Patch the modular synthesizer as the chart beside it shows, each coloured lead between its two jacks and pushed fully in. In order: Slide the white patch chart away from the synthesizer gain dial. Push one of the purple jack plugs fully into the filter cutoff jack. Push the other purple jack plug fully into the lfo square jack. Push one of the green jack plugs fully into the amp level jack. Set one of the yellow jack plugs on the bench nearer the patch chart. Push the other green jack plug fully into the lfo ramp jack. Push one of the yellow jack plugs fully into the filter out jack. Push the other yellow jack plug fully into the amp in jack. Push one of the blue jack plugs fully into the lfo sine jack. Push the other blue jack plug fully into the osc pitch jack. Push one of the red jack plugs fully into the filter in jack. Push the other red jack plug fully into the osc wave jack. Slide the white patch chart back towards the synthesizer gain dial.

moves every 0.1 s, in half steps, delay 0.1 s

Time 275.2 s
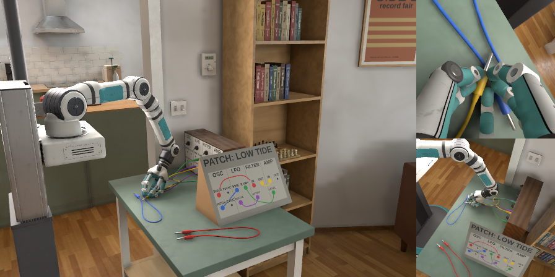C516 R425682647460572443435521573017t500484646i514496646m509512646r492516646l483491645e419551634

Rt500507496i489503494m493491494r503491495l508507496
Rt500496501i505499502m503504502r497498502l500504502
Rt500496502l499504503
Rt500496502r496497503l499505503
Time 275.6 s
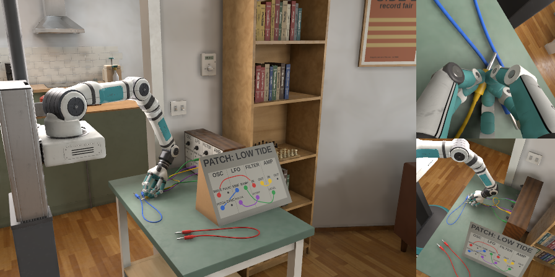C516 R425682646460572443435521573011t500486645i511496645m506509644r494515645l486490645e419552634

Rr495497502l499506502
Rm501501501
Rr494496501l498507501
Rr493496500l498508500
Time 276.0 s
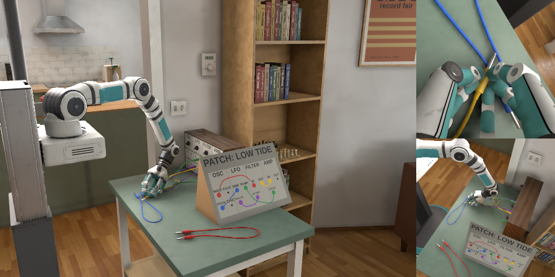C516 R425682647460572443435521573016t500484646i515495646m509513646r494515647l486491648e419552634

hold
Rr492495500l497509499
Rr491495500
Rl497510499
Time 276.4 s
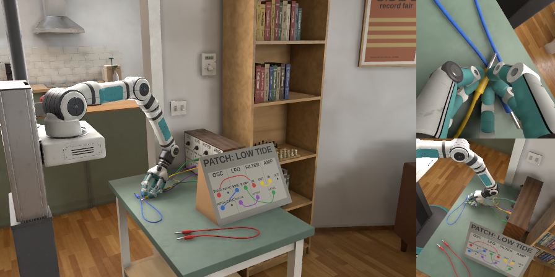C516 R425682647460572443435521573016t500484646i515495646m509513647r493515647l486491647e419552634

Rr491494500l497511499
R498502496r490494500l497512499
R500502500
R505502504r490493500l497513499
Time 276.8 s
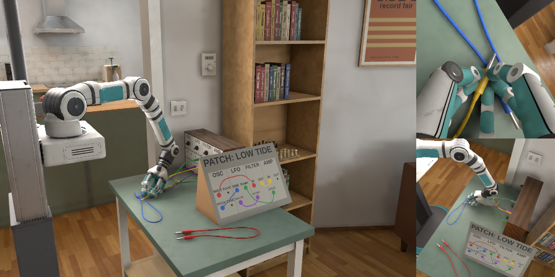C516 R425682646460572443435521573017t500484646i515495646m509513647r493515647l485491647e419552634

R509502509r489493500l498514499
R511502513l497514499
R511500515r489492499l497515498
R511500515r488492499l497516498
